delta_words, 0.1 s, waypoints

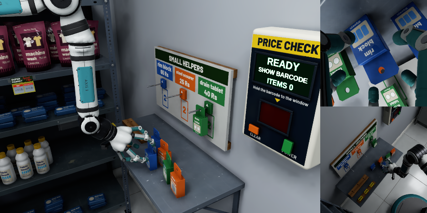R -89 568 885, 69 65 30, 60 -76 26, 91, tips 0 -53 147, 51 -17 147, 31 43 146, -32 44 147, -51 -17 147. Base. Camera 663, -1 40 92, 100 3 0

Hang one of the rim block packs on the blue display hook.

R right 10 down 10 away 4 tipleft 1 close 1t500500500i500500500m500500500r500500500l499499500 B500500500
